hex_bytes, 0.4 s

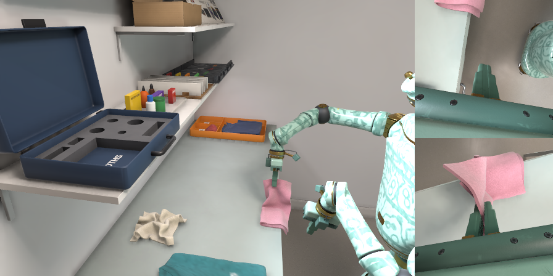R 299 681 1118, -5 98 -21, -20 -21 -96, 5. L 367 697 827, -16 93 32, 95 24 -21, 0. Base. Camera 1606, 0 38 92, 100 0 0

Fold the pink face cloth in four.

8026CC8686A6804802FFF800800800800800800FFF800800800
